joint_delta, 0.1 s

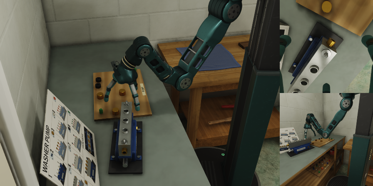R joints -31 29 116 -15 -107 -166, 473 201 168, 0 0 -100, -99 -13 0, 148, tips 0 -83 153, 72 42 153, -72 42 153. Torso joints 652. Base. Camera 333 1253 934, 6 -82 -57, -100 -7 -2

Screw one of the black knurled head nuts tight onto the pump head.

R517518503496479496480t500512500i490494500m510494500 B500500500
